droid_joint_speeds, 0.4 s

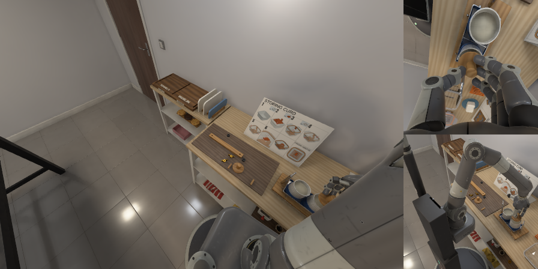R joints -4 20 -38 120 3 53 -66, 452 -216 188, 1 0 -100, 99 13 1, 20, tips 0 -22 176, 30 14 177, 0 22 179, -30 14 177. Torso joints 833. Base. Camera 3 198 835, 51 34 -79, 55 -83 0

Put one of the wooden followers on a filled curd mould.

[0.02, 0.02, 0.01, 0.01, 0.03, -0.04, -0.02, 0.96, 0.000, -0.009, 0.003, 0.000, 0.003, 0.001, 0.000, 0.008, 0.003, 0.000, 0.003, 0.001, 0.000, 0.000, 0.000, 0.000]
